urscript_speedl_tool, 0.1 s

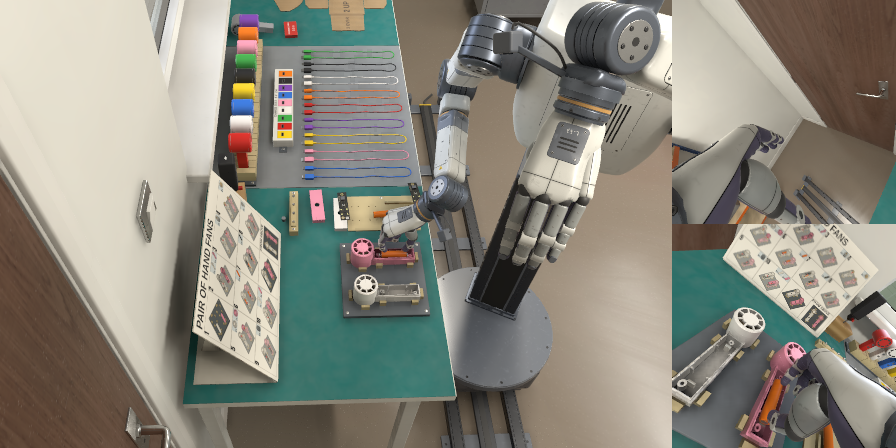R 182 1277 882, 0 100 0, -100 0 -5, 23, tips 15 21 124, 15 73 125, 6 44 74, -10 40 66, -22 39 60. L 242 584 453, 0 100 0, 41 0 91, 96, tips 15 12 123, 21 -106 124, 4 -106 125, -13 -107 122, -28 -104 102. Base. Camera 1342, 2 80 60, 100 -2 0

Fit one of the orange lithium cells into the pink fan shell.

speedl(in_tool([0.000, 0.000, 0.030, 0.00, 0.00, 0.00]), a=5) # right
rq_move(191) # right
set_thumb([0.000, 0.000, 0.000]) # right
set_index([0.000, 0.000, 0.000]) # right
set_middle([0.000, 0.000, 0.000]) # right
set_ring([0.000, 0.000, 0.000]) # right
set_little([0.000, 0.000, 0.000]) # right
speedl(in_tool([0.000, 0.000, 0.000, 0.00, 0.00, 0.00]), a=5) # left
rq_move(0) # left
set_thumb([0.000, 0.000, 0.000]) # left
set_index([0.000, 0.000, 0.000]) # left
set_middle([0.000, 0.000, 0.000]) # left
set_ring([0.000, 0.000, 0.000]) # left
set_little([0.000, 0.000, 0.000]) # left
set_base([0.000, 0.000, 0.00])
